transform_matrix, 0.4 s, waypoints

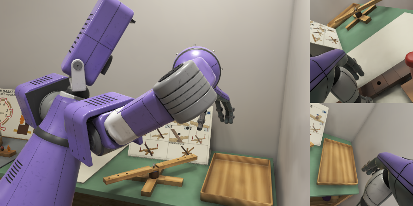R 404 -267 381, 0 0 -100, 100 0 0, 96, tips 15 -12 123, 21 106 124, 4 106 125, -13 107 122. L 345 583 52, -1 0 -100, -48 88 0, 49, tips 15 -15 125, 21 -80 126, 4 -79 126, -12 -79 122. Base. Camera -340 -862 699, 62 74 -26, 76 -65 0
right matrix: -0.002 1.000 -0.001 0.404 1.000 0.002 0.001 -0.267 0.001 -0.001 -1.000 0.381; gripper: 0.096; thumb: 0.015 -0.012 0.123; index: 0.021 0.106 0.124; middle: 0.004 0.106 0.125; ring: -0.013 0.107 0.122
left matrix: -0.877 -0.481 -0.006 0.345 -0.481 0.877 -0.001 0.583 0.006 0.003 -1.000 0.052; gripper: 0.049; thumb: 0.015 -0.015 0.125; index: 0.021 -0.080 0.126; middle: 0.004 -0.079 0.126; ring: -0.012 -0.079 0.122
base: 0.000 0.000 0.000

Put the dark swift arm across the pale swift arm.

right matrix: -0.001 1.000 0.000 0.404 1.000 0.001 0.000 -0.267 0.000 0.000 -1.000 0.381
left matrix: -0.876 -0.482 -0.006 0.346 -0.482 0.876 0.000 0.583 0.005 0.003 -1.000 0.025; gripper: 0.035; thumb: 0.015 -0.022 0.125; index: 0.021 -0.071 0.126; middle: 0.004 -0.070 0.126; ring: -0.012 -0.071 0.122
